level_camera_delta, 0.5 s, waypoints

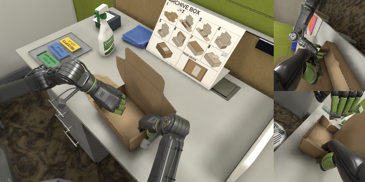R 45 754 414, 0 100 -1, -60 0 80, 4, tips 16 40 121, 21 58 123, 4 59 123, -12 59 121, -28 62 109. L -66 654 479, 33 87 38, -75 0 67, 0, tips 18 -39 107, 19 -51 109, 6 -44 74, -10 -40 66, -21 -39 60. Base. Camera 781, 1 76 65, 100 -1 0

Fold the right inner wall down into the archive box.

R500509500500500500496t502521491i499488495m500497499r500498499l500500500 L535517440500500500500t503481487i504518486m500500497r500500497l501499496 B500500500
